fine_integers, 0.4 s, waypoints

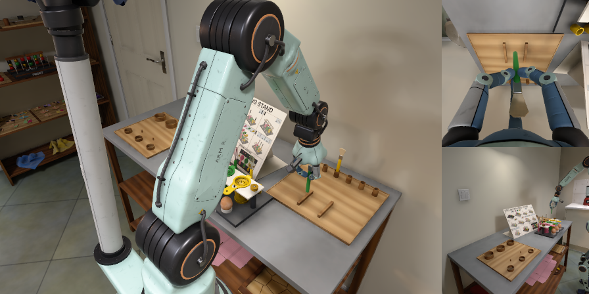R 488 4 1020, 29 -1 -96, 49 86 14, 7, tips 0 -9 146, 11 7 147, -11 6 146. Base. Camera -191 -312 1596, 57 61 -55, 72 -70 -2
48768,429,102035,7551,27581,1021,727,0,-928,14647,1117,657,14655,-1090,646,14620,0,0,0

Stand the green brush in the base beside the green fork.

43471,15814,105207,7863,27997,995,0,0,-86,14204,-8,11,13998,10,246,14020,0,14,0
